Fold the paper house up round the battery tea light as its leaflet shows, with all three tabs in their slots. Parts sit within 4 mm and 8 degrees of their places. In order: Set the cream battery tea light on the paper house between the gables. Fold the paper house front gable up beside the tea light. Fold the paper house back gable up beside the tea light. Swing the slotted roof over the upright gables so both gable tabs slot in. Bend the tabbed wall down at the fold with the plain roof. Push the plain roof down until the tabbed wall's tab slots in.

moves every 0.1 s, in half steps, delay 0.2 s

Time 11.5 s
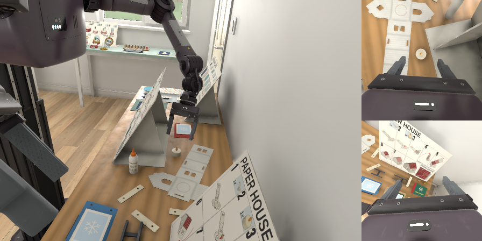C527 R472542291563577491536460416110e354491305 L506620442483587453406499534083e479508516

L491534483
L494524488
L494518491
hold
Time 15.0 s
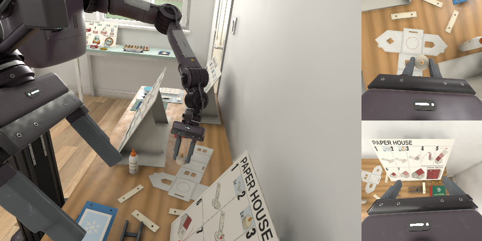C527 R482548298563577491496492400110e362494300 L509621406482587453406499534036e486514492

R563520576505514496500 L506532446
R562516580504512495500 L503524470
R560512583503512492500 L499510489
R554506584502512491500
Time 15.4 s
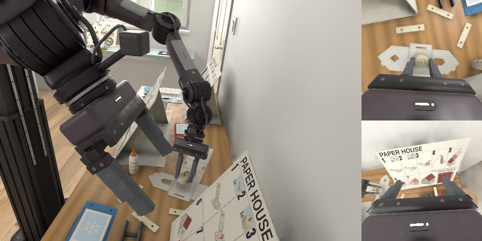C527 R497553313563577488485498401110e382498294 L511628391482587453406499534036e486521475

R546502581500510490500e594518509
R537498566499508492500
R525494547498506493500
R511496529499502494500
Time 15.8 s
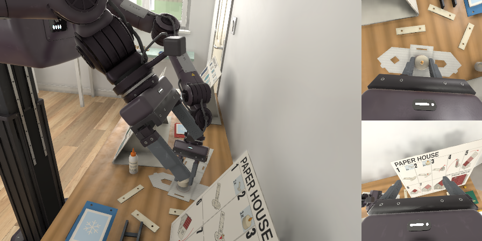C527 R509555330566573484476500403110e403504294 L511629390483587453406500534036e485522473

hold
R496498505
hold
R499498504
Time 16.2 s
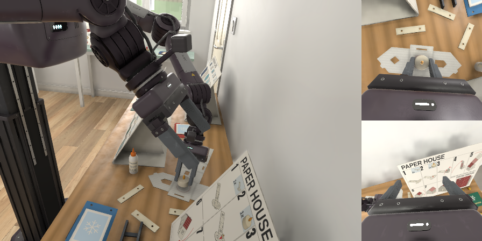C527 R512555335568571482474500403110e410505295 L511629390483587453406500534036e485522473

hold
hold
R496496505 L499500504
hold
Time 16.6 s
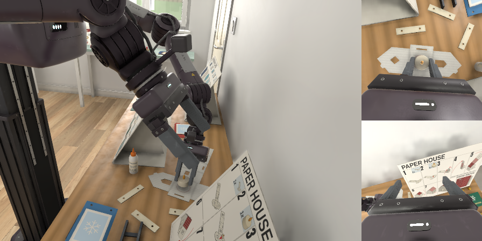C527 R512555335568571482475500403110e411505295 L511629390483587453406500534036e485522473

hold
hold
L500508500
L500516497
L498516499
